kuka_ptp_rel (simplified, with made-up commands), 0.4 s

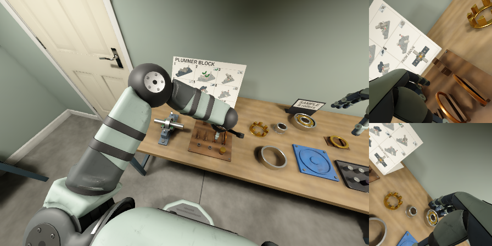R joints 169 58 47 103 80 -19 -52, 448 -357 343, 0 0 -100, 100 0 0, 81, tips 13 -10 103, 18 89 104, 3 90 105, -11 90 102. L joints 121 -9 56 93 56 7 11, 513 -57 84, -1 0 -100, -100 2 1, 56, tips 12 7 104, 13 -86 105, 5 -37 63, -8 -34 56. Torso joints 722. Base. Head 14 52. Camera 127 16 598, 60 15 -79, 25 -97 0

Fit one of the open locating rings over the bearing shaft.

L: PTP_REL {A1 -2.52, A2 -0.71, A3 -1.70, A4 -0.18, A5 -1.11, A6 2.47, A7 0.87}
